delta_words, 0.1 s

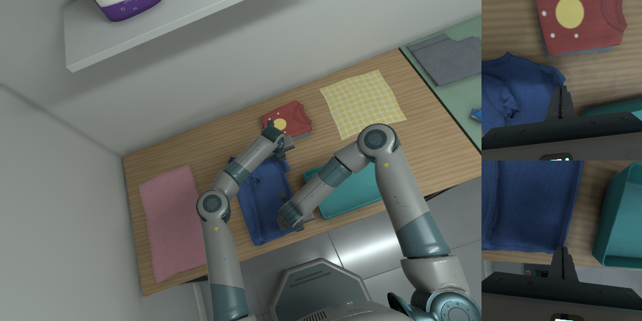R 11 1166 174, 9 100 3, 95 -10 29, 2. L -41 1146 464, 9 99 8, 95 -11 29, 3. Base. Camera 1207, -19 91 37, 98 20 0

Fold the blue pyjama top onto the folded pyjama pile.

R left 18 up 17 near 6 tipaway 2 tipright 4 close 2 L left 30 up 28 near 9 tipaway 1 tipright 4 open 2 B500500500
